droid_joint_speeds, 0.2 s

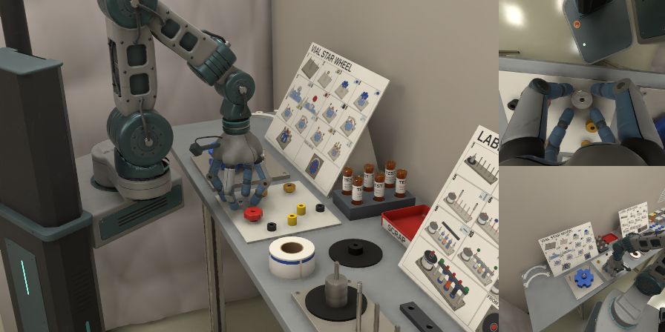R joints 111 -89 -7 148 0 39 -45, 198 -237 30, 0 0 -100, 92 38 0, 50, tips 0 -34 157, 35 0 157, 0 35 158, -34 0 157. Torso joints 574. Base. Camera -757 -1177 687, 66 63 -40, 68 -73 -4

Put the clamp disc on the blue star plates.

[0.00, 0.00, 0.00, 0.00, 0.00, 0.00, 0.00, 0.82, 0.000, 0.048, 0.000, -0.048, 0.000, 0.000, 0.000, -0.051, 0.000, 0.053, 0.000, 0.000, 0.000, 0.000, 0.000, 0.00]
